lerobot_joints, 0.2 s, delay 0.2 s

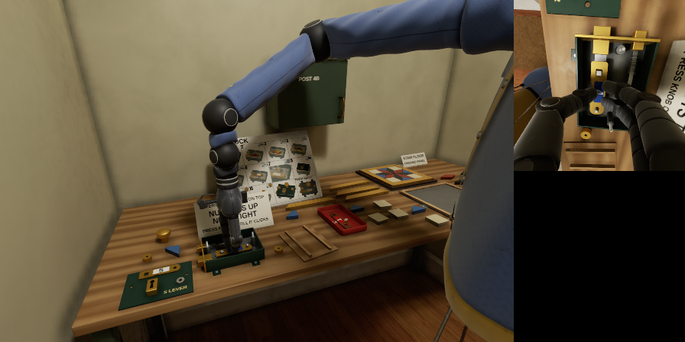R joints 94 16 -117 105 -63 -1 -152, 648 36 45, -5 3 -100, 86 -50 -5, 6, tips 0 -15 175, 15 14 177, -15 14 177. Torso joints 727. Base. Camera 160 427 484, 66 -68 -34, -73 -68 -5
{"j1.pos": 93.9, "j2.pos": 15.6, "j3.pos": -116.9, "j4.pos": 105.5, "j5.pos": -62.6, "j6.pos": -0.6, "j7.pos": -151.6, "grip.pos": 4, "thumb_x.pos": 0.0, "thumb_y.pos": -14.9, "thumb_z.pos": 175.3, "index_x.pos": 15.2, "index_y.pos": 13.7, "index_z.pos": 177.2, "middle_x.pos": -15.2, "middle_y.pos": 13.7, "middle_z.pos": 177.4, "t1.pos": 727.2, "forward.pos": 0.0, "left.pos": 0.0, "turn_left.pos": 0.0}

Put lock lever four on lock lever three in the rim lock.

{"j1.pos": 93.9, "j2.pos": 15.7, "j3.pos": -116.9, "j4.pos": 105.6, "j5.pos": -62.6, "j6.pos": -0.7, "j7.pos": -151.5, "grip.pos": 8, "thumb_x.pos": 0.0, "thumb_y.pos": -19.9, "thumb_z.pos": 177.3, "index_x.pos": 15.2, "index_y.pos": 18.8, "index_z.pos": 178.2, "middle_x.pos": -15.2, "middle_y.pos": 18.7, "middle_z.pos": 178.4, "t1.pos": 727.2, "forward.pos": 0.0, "left.pos": 0.0, "turn_left.pos": 0.0}
